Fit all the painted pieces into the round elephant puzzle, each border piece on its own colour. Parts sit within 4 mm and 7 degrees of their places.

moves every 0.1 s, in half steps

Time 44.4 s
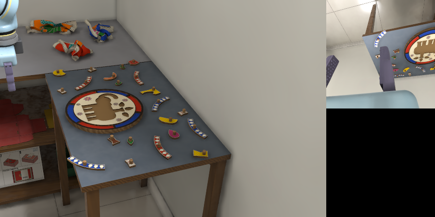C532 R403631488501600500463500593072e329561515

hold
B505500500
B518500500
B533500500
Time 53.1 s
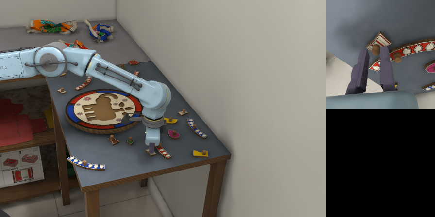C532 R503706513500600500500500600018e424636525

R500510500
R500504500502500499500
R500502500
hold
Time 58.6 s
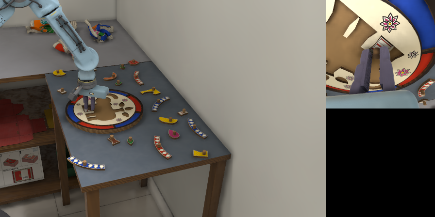C532 R441705568499600500402499521019e395589549

hold
hold
hold
R496482502
R493466508500502500500
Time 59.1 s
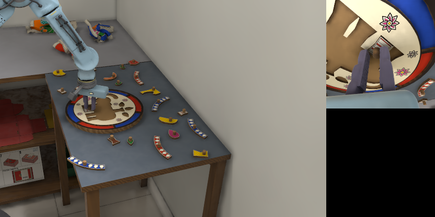C532 R441703568499600500402499521018e394588549

R477468539500510500500
R459482570500516500500
R447494590500520500500
R444498593499522498500
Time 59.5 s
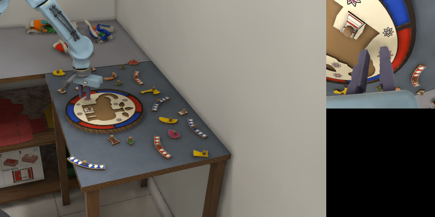C532 R433699581500600500405500531018e387585557

R445500595499522498500
R445500595500522500500
R447500590500522500500
R444502593500520500500
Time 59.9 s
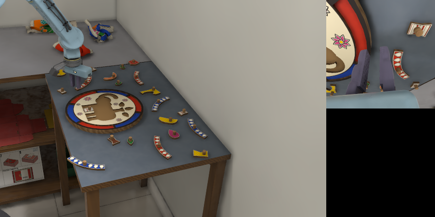C532 R421699601500600500412500547018e379585571

R443500596500522500500e452512565
R446500592500522500500
R446500592500522500500
R448500591500522500500
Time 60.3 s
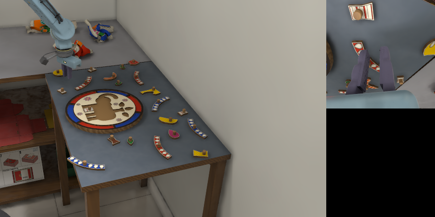C532 R409698622501600500421500561018e369588584

R446502592500520500500
R448502587499520498500
R454506577499518498500
R460510567500516500500
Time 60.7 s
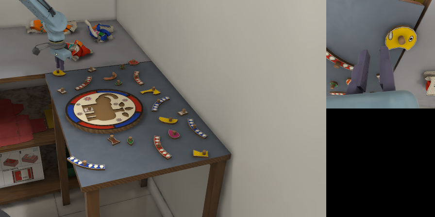C532 R397699641501600500431501572018e359592595

R474518547500510500500
R484522530500506500500
R492516515
R499508503
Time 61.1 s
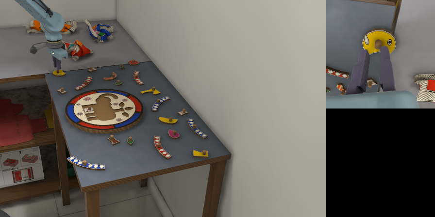C532 R393703648501600499435501576018e357597600

hold
hold
hold
R499504503
R499512503503500501500
